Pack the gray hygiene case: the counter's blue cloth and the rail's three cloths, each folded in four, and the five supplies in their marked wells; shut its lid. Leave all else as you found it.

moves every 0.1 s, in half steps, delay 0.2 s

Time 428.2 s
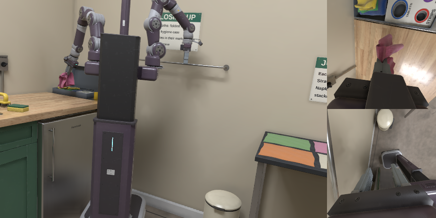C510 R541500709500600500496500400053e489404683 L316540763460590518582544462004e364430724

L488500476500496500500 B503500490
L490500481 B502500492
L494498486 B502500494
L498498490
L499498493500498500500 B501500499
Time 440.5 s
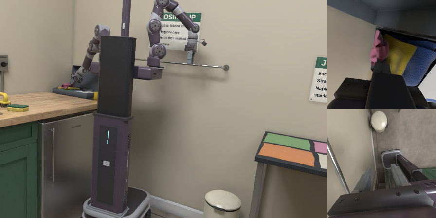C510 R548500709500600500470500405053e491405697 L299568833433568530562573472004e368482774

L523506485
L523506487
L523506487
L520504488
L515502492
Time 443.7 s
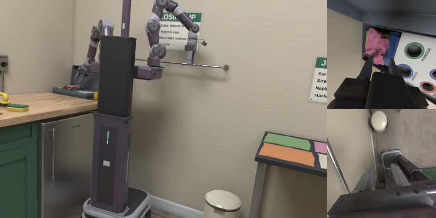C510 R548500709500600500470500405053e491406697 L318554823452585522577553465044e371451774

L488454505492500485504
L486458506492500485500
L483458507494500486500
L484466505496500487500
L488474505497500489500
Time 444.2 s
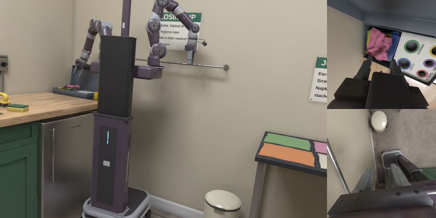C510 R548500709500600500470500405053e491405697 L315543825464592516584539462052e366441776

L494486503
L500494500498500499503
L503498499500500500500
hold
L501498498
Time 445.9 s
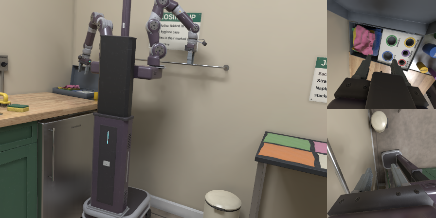C510 R548500709500600500470500405053e491405697 L335538814483597515589522460058e371429769

L577502461505500482500
L576502463505502482500
L573502464504502484500
L562502471505502487500
L545502478504502488500
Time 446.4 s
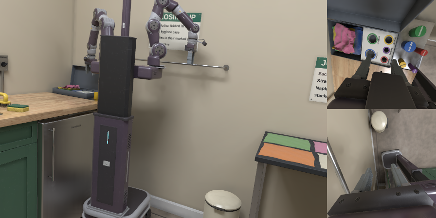C510 R548500709500600500470500405053e491405697 L354539805496598519591511460058e377424763

L524502488
hold
hold
hold
hold
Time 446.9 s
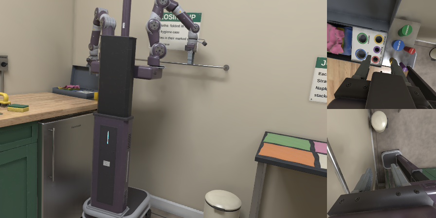C510 R548500709500600500470500405053e491405697 L360540802502598521591507459058e379424761

L516502499503500499500
L531506500505500496503
L548512503507500495500
L558518505508500493500
L562522507509500491500
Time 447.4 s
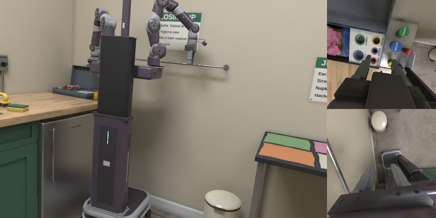C510 R548500709500600500470500405053e491405697 L366541802504597524591506459061e381425760

L559524513510502489500
L553526516512502490500
L548528520511500492500
Re500498500 L543530525511500492500e515538501
Re500496500 L542532528511502492503e510540507
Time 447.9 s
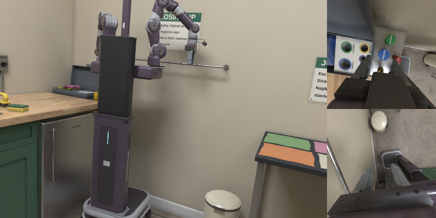C510 R548500709500600500470500405053e491405697 L380548806511594532591503459061e388433757

Re502496501 L540536532512502490500e508544511
Re502496501 L536536535510500489500e506546514
L529532531508500493500e504536518
Re500500500 L519524524507500495500e502528514
L510512512
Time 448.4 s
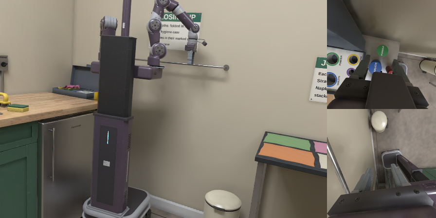C510 R548500709500600500470500405053e491405698 L390557814518590539591500459064e390444761

hold
L500498500
hold
hold
hold
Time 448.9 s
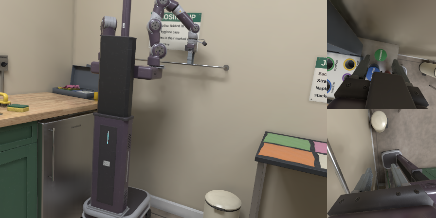C510 R548500709500600500470500405053e491405698 L391559816519589541591500459064e390446762

L500500500
L499500502
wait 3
L502506501
L503514504
L504524509e497520519
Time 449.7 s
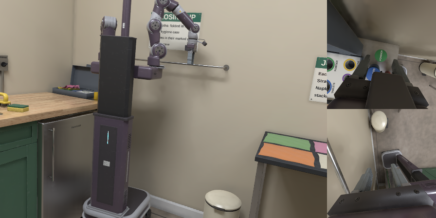C510 R548500709500600500470500405053e491405698 L391559817519589541591500459064e390447763

L504530513500500500497e496520529
L504534513e497526528
Re496504500 L504532513e500530522
Re498500499 L507532513e502530517
L507530513
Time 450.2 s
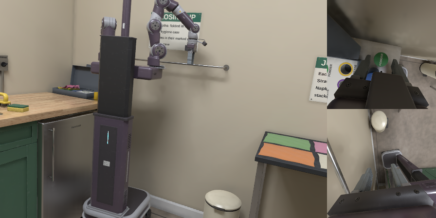C510 R548500709500600500470500405053e491405697 L392568820519589541591499459061e389453769

L506526510
L503518506
L501508503
hold
L500498500
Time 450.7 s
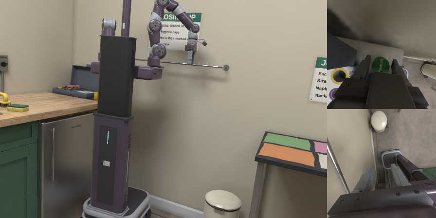C510 R548500709500600500470500405053e491405698 L393574822519589541591500459061e390459771

hold
L500498500500500500497
hold
L498500499
L498500499500500500497
hold
L500498500500500500497
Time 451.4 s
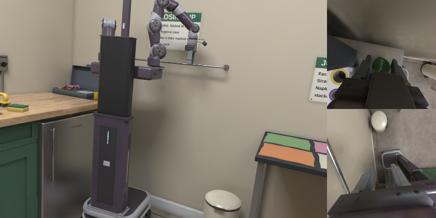C510 R548500709500600500470500405053e491405698 L393574823519589541591500459055e390459772

hold
L500498500500500500497
hold
L499498497500500500497
hold
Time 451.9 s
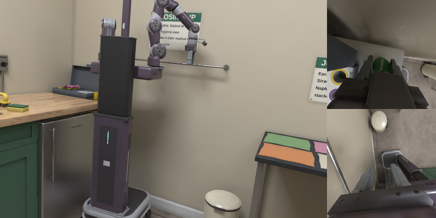C510 R548500709500600500470500405053e491405698 L393574823519589541591500459049e390459772

L501498498500500500497
hold
L500500500500500500497
hold
L498500499502500501497
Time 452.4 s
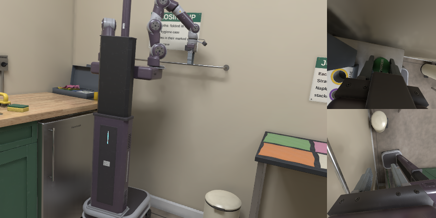C510 R548500709500600500470500405053e491405698 L393574823519589541591500459044e390459772

L498500499502500501497
L500500500500500500500
L500500500
L500500500500500500497
hold
hold
